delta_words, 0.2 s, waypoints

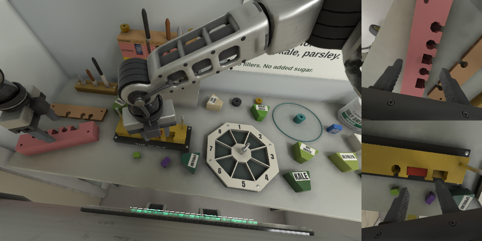R -69 390 206, 1 100 7, 98 -2 22, 47. L -385 402 234, 0 100 0, -24 0 97, 67. Base. Head 5 57. Camera 479, 0 84 54, 100 0 0

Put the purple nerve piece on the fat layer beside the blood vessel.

R right 11 down 2 near 30 tipnear 3 ccw 22 tipright 1 close 2 L right 0
